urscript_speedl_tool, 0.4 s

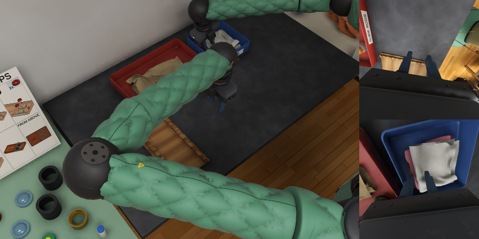R 118 1038 1132, 22 96 17, 75 -28 60, 28. L 118 939 747, 0 100 0, 63 0 -78, 36. Base. Camera 1091, 0 81 59, 100 0 0

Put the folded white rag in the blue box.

speedl(in_tool([0.001, -0.001, -0.041, 0.10, 0.00, 0.00]), a=5) # right
rq_move(189) # right
speedl(in_tool([0.000, 0.000, 0.000, 0.00, 0.00, 0.00]), a=5) # left
rq_move(172) # left
set_base([0.000, 0.000, 0.000])
